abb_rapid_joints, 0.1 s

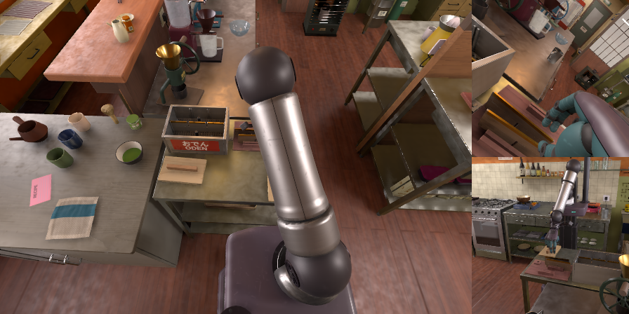R joints -22 53 -23 106 -20 -25 36, 614 46 110, 15 1 -99, 99 3 15, 20, tips 15 29 124, 24 64 126, 6 64 125, -10 40 66, -21 39 59. Torso joints 837. Camera 12 155 850, 53 0 -85, 1 -100 0
MoveAbsJ [-22.2,53.2,-22.9,106.1,-20.5,-24.7,36.1], vmax, fine, tool0;
g_MoveTo 19.9;
Set_thumb [14.9,29.3,124.2];
Set_index [23.7,64.0,125.5];
Set_middle [5.9,64.3,125.3];
Set_ring [-10.0,40.1,66.2];
Set_little [-21.2,39.2,59.5];
Set_torso [837.1];

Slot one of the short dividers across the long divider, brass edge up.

MoveAbsJ [-22.3,55.5,-23.1,105.2,-19.3,-25.9,35.8], vmax, fine, tool0;
g_MoveTo 15.0;
Set_thumb [14.9,34.3,123.3];
Set_index [23.7,61.0,124.5];
Set_middle [5.9,62.3,124.3];
Set_ring [-10.0,40.3,65.7];
Set_little [-20.5,39.3,59.0];
